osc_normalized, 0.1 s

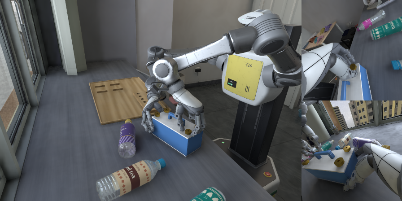R 673 60 40, -16 80 -57, 98 20 0, 104, tips 9 -9 133, 26 111 135, 7 112 135, -11 44 71. L 666 228 111, 0 0 -100, 50 -87 0, 28, tips 15 -29 134, 26 -73 135, 7 -72 136, -11 -43 71. Base. Camera 1076 702 521, -43 -79 -43, -88 48 0

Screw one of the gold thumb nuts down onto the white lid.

[0.000, 0.000, 0.000, 0.000, 0.000, 0.000, -0.92, 0.000, 0.000, 0.000, 0.000, 0.000, 0.000, 0.000, -0.016, 0.000, 0.000, 0.000, 0.000, 0.000, 0.000, 0.000, 0.000, 0.000, 0.000, 0.47, 0.000, 0.000, 0.000, 0.000, 0.000, 0.000, 0.000, 0.000, 0.000, 0.000, 0.000, 0.000, 0.000, 0.000, 0.000]
